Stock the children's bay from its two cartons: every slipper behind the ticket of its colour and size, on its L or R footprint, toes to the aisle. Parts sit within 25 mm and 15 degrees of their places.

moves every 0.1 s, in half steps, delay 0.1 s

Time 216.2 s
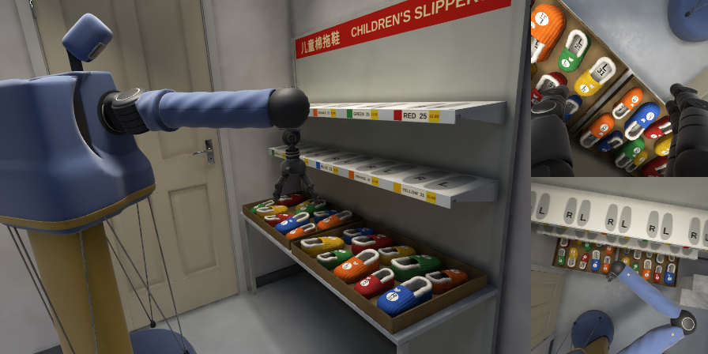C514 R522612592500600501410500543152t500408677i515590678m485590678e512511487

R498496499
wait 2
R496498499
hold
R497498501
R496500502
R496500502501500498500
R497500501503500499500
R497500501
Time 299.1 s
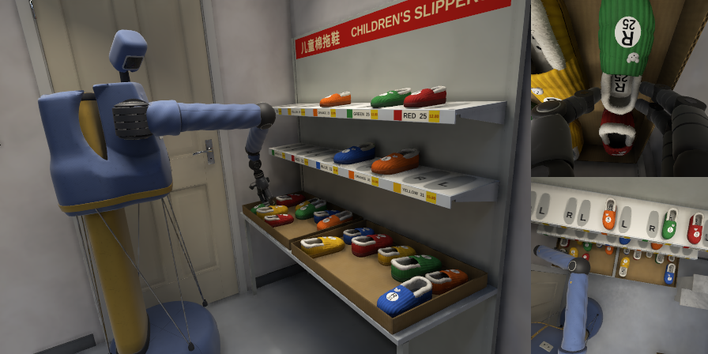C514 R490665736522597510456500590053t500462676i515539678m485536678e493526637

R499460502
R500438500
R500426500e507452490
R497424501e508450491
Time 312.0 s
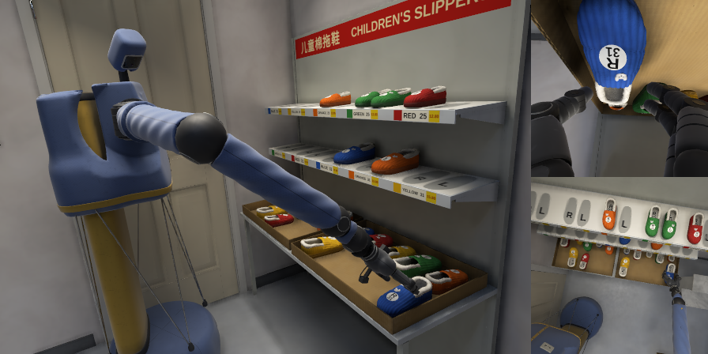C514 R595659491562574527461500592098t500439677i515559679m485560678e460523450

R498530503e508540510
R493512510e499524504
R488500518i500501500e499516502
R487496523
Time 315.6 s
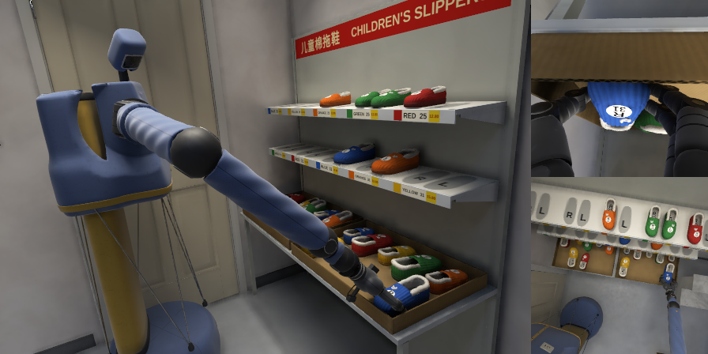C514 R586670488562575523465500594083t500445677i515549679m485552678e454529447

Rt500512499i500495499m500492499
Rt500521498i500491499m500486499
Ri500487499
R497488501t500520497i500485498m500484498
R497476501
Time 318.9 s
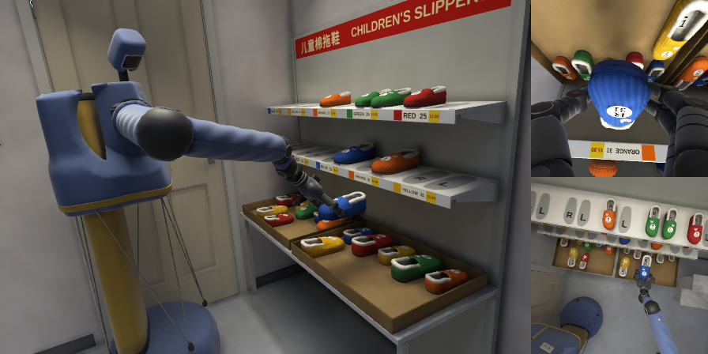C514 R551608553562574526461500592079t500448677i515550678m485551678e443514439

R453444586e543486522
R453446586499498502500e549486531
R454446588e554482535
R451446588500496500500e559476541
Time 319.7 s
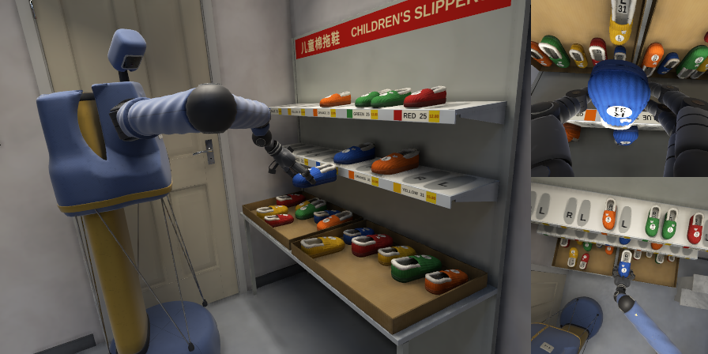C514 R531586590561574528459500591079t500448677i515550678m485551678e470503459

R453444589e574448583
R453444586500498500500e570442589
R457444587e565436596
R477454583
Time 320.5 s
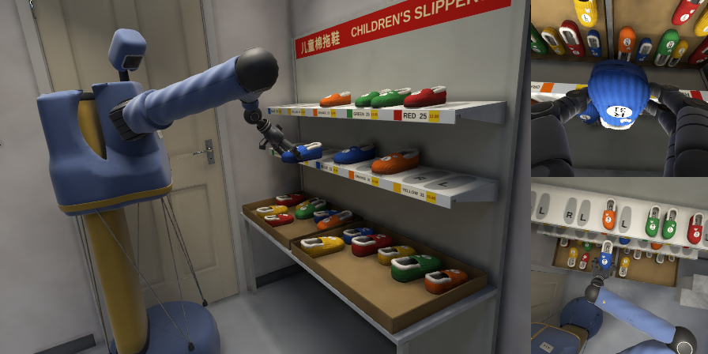C514 R529570623560575528457500591079t500449677i515550678m485551678e495484495

R596504547
R596506547e520526528
R596504547e518518530
R596504547e519520532
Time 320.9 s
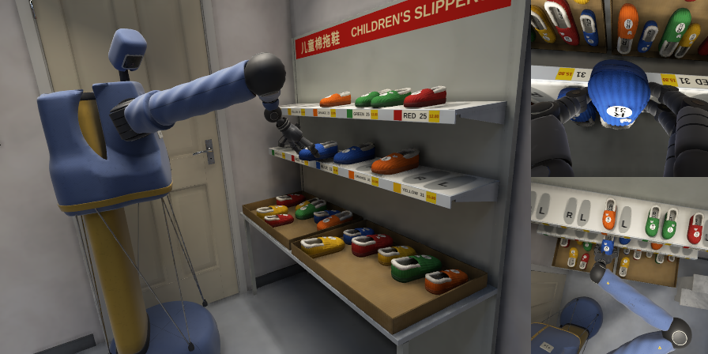C514 R550572634560575528457500590079t500449677i515550678m485551678e500487503

R594506543e519522535
R583510538
R564512530
R542514520
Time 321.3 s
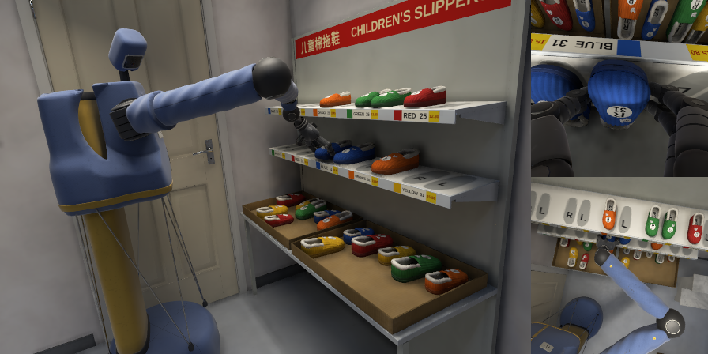C514 R568575642559575529457500590079t500449677i515550678m485551678e504490511

R523514509
R508508503
hold
hold
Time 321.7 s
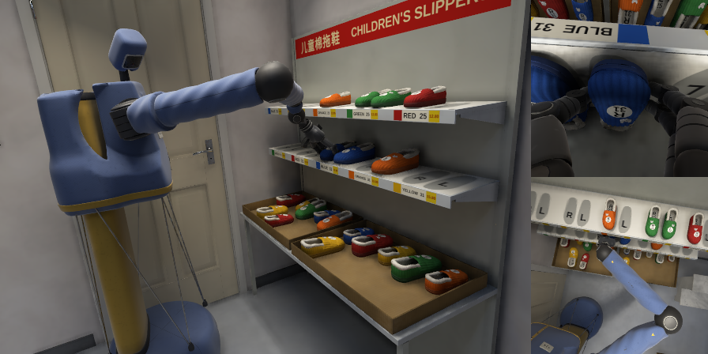C514 R572577643560574529457500590079t500449676i515550678m485551678e505493513

Rt500510499i500492499m500492499
Rt500500501i500500501m500500501
Rt500499500i500502500m500501500
Rt500498500i500503500m500503500
Rt500498500
Rt500498500i500502500m500502500
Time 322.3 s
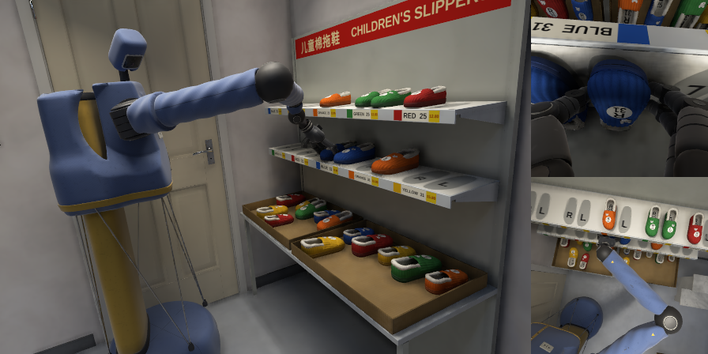C514 R572577643560574529457500590085t500446677i515553678m485554678e505493512

R489496498m500501500
R475494490
R452492479i500501500e490494479
R427488469t500499500e483488464
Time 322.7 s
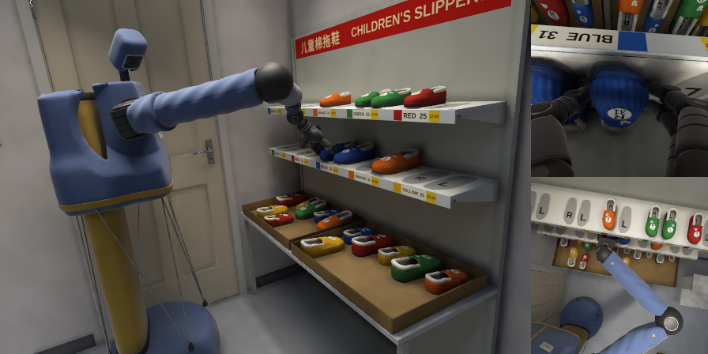C514 R567577641560574529457500590087t500445677i515554678m485555678e504492510

R411486463e481492460
R404492460e482494463
R413508474
R432532500
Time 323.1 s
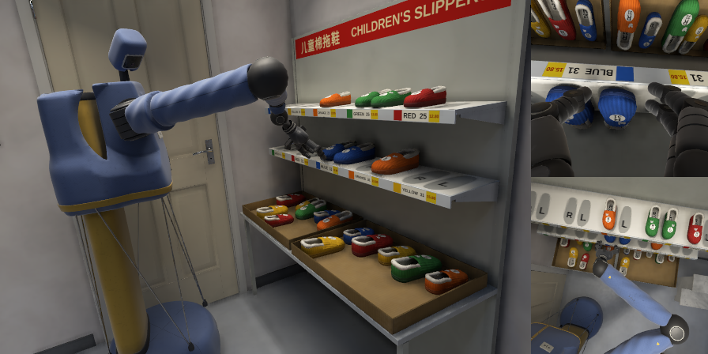C514 R548576633561574529457499590088t500444677i515554678m485555678e500490502

R451560525
R465578544497500501500e529536554
R471588556e532544566
R476588559e529554564
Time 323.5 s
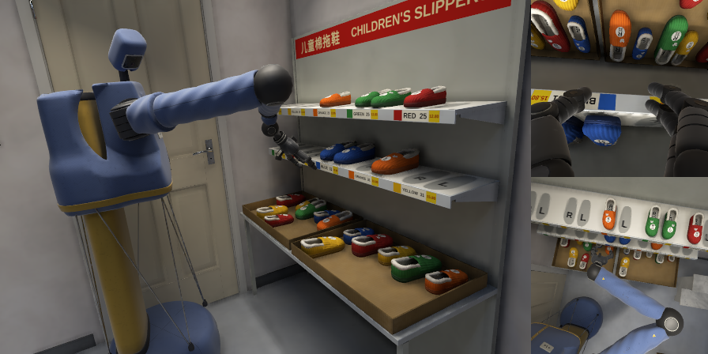C514 R540592641560574529457500590088t500444677i515554678m485555678e506497514

R482588561e528562565
R490584564e524558567
R500582568
R506580572
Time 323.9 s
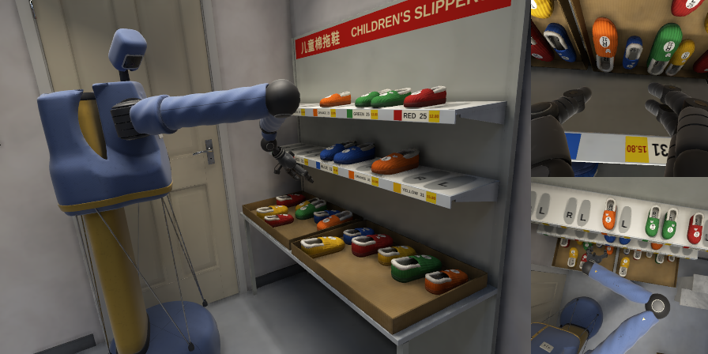C514 R539611655560575528457500590088t500444677i515554678m485555678e512509530

R514576575e514558568
R520572577e512554567
R526568579e507554568
R529570578e504554568
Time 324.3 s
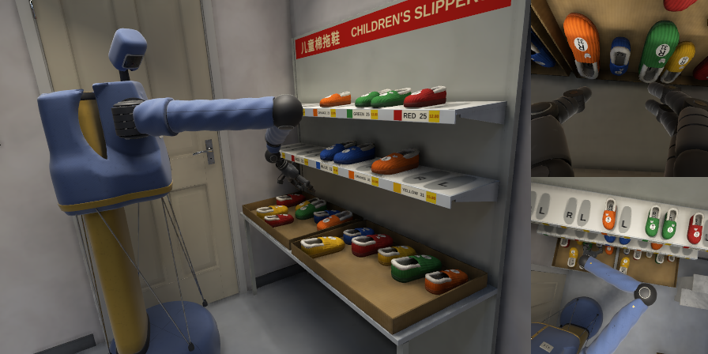C514 R543628672560575528457501590088t500444677i515554678m485555678e514520547

R530568576501498498500e500548570
R530566579
R529564578
R529560574
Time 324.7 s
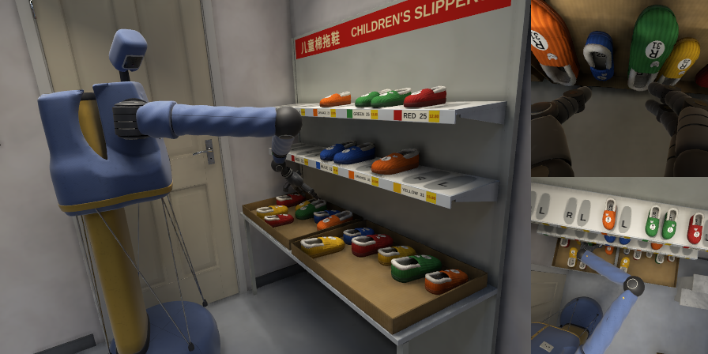C514 R550643689560575528457501590088t500444677i515554678m485555678e514531564

R524550560e492534560
R517534546
R511516527
R503504509501500498500
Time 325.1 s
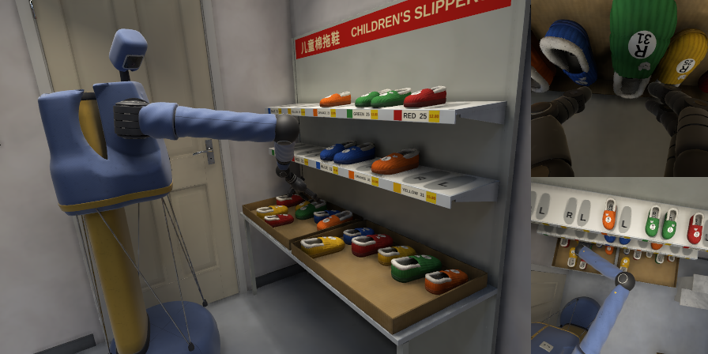C514 R554652699560575528457501590088t500444677i515554678m485555678e513536574

hold
hold
hold
R496512502t500492500i500509500m500508500
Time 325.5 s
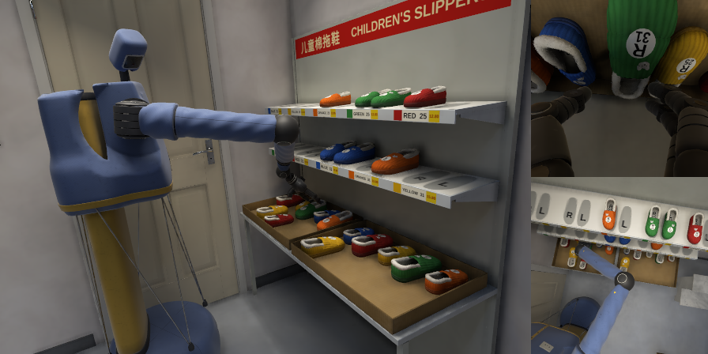C514 R554652699561574529457500590088t500444677i515554678m485555678e513537574

R493528503t500489500i500511500m500510500
R493536503t500491500m500509500
R497530501
R501516491
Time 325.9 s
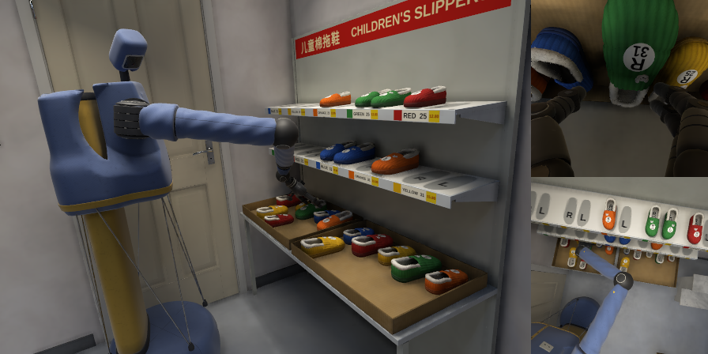C514 R554659699561574529457501590108t500434677i515564678m485564678e512541575

R505504482e502496487
R508498478
R508496481
R503484492
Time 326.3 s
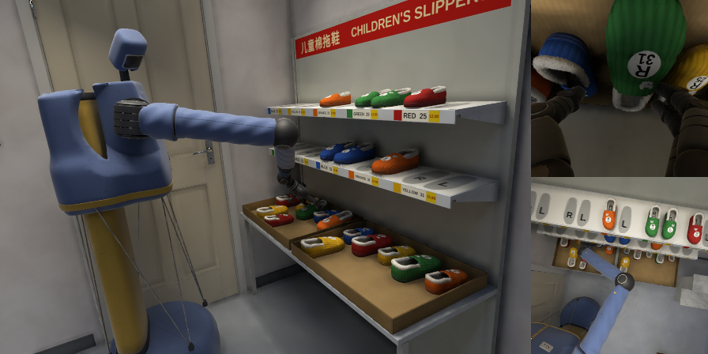C514 R555660695561574529457500590109t500434677i515566678m485565678e512540572

R499470502
R489460505i500499500
R477460501e505484493
R456472497e503488495
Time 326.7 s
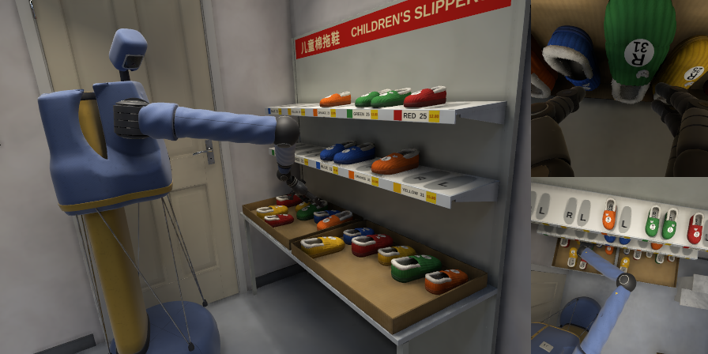C514 R553653695561574529457500590108t500434677i515565678m485565678e513537570

R440486495e500500500
R445494496500500500500
R460498499
R480500498
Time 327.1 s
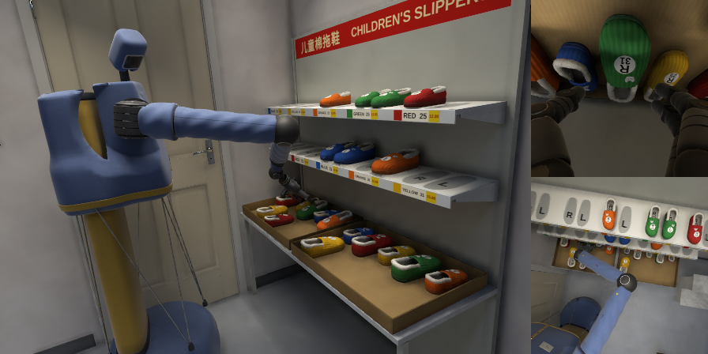C514 R543652694561574529457500590109t500434677i515565678m485565678e513537570

R492500502
hold
hold
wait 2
R497498501
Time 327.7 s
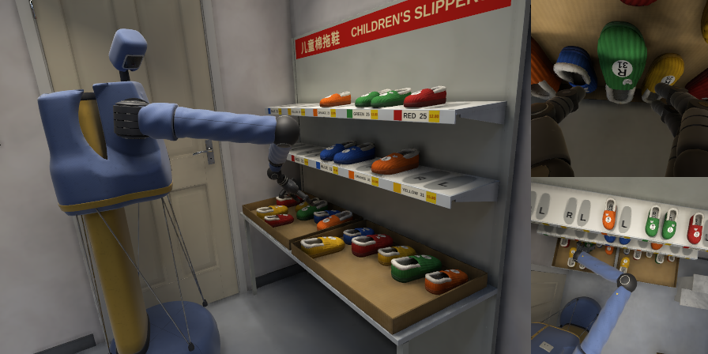C514 R542652694560574529457500590109t500434677i515565678m485565678e513538570

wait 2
Rt500505500i500495500m500495500
hold
Ri500495500m500495500
Rt500502500i500495500m500495500
hold
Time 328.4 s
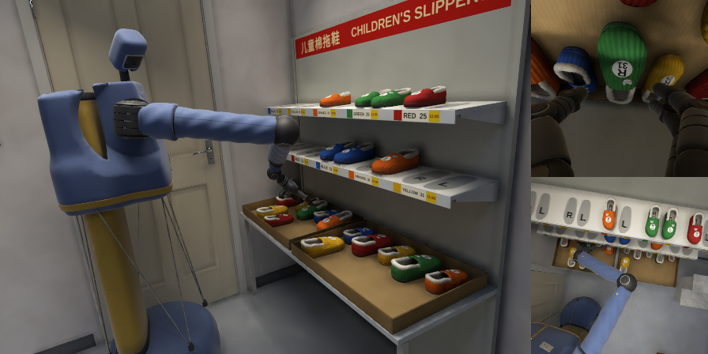C514 R542652694560574529457500590099t500438677i515560678m485560678e513538570

Rt500502500
Rt500503500m500499500
Ri500497500m500497500
Ri500499500m500499500
